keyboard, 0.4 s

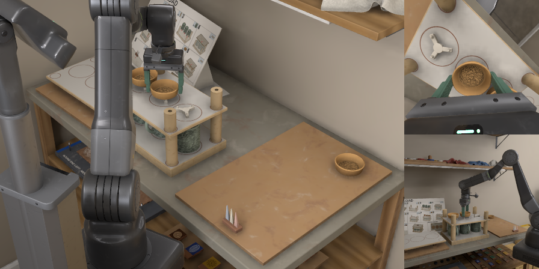R -106 956 1566, -1 100 -1, -100 -1 7, 84. Base. Camera 1142, 0 58 81, 100 -1 0

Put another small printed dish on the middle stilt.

> f1 z15
